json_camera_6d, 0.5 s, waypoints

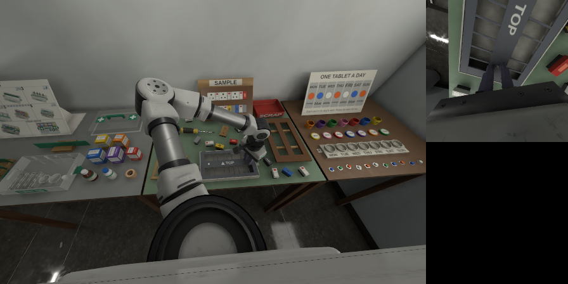R 171 89 697, 0 61 79, -60 -63 49, 16. Base. Head -4 53. Camera 649, 0 -61 -79
{"arm": {"position": [0.171, 0.089, 0.697], "rotation": [-0.800, 0.473, -0.369, -0.600, -0.634, 0.488], "gripper": 0.016}, "base": [0.000, 0.000, 0.000], "head": [-0.076, 0.917]}

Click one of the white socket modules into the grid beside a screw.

{"arm": {"position": [0.156, 0.061, 0.671], "rotation": [-0.774, 0.496, -0.394, -0.633, -0.616, 0.468], "gripper": 0.051}, "base": [0.000, 0.000, 0.000], "head": [-0.079, 0.917]}
